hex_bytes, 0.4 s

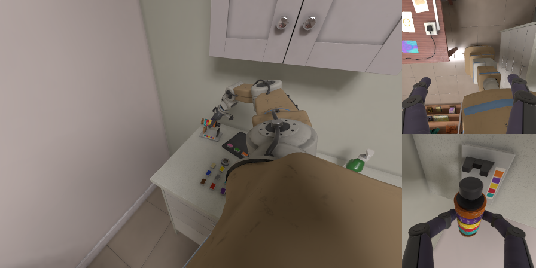R 64 505 753, -36 85 39, -35 26 -90, 36, tips 0 -26 145, 0 27 146. L -336 155 -92, 0 100 0, 49 0 87, 126, tips 0 75 146, 0 -74 147. Base. Head -61 38. Camera 611, 0 62 78, 100 0 0

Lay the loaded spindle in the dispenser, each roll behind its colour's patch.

8957C885A7DD7DF899D49800800800800800800800800800800800800000800800800800800800800800800800800
